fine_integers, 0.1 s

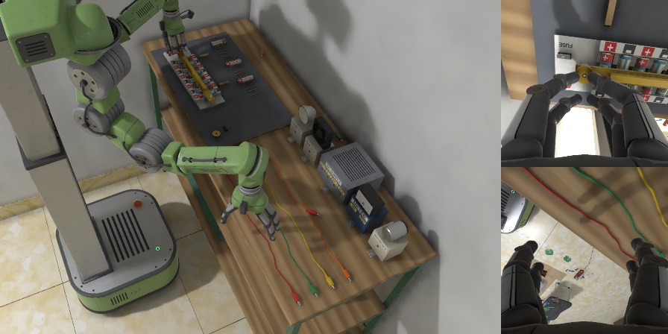R 328 -540 92, 1 -11 -99, 63 -77 9, 126, tips 18 -74 147, 18 74 147, -18 74 147, -18 -74 147. L 440 290 71, 3 1 -100, 11 -99 -1, 10, tips 20 11 146, 18 -15 148, -18 -11 147, -18 11 146. Base. Camera -49 -1109 1206, 33 52 -78, 88 -47 6
32782,-54043,9184,28551,10216,-458,12610,1842,-7385,14667,1842,7365,14673,-1842,7365,14673,-1842,-7366,14673,43959,29004,7117,-31301,-1647,-488,972,1976,1076,14573,1842,-1497,14757,-1842,-1097,14659,-1842,1128,14644,0,0,0

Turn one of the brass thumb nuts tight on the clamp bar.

32965,-53969,9191,28559,10220,-518,12610,1842,-7381,14668,1842,7362,14675,-1842,7362,14675,-1842,-7362,14675,43764,29461,5535,-31262,2866,-6,0,1960,1388,14817,1842,-613,14595,-1842,-1125,14670,-1842,1157,14655,-3,2,0
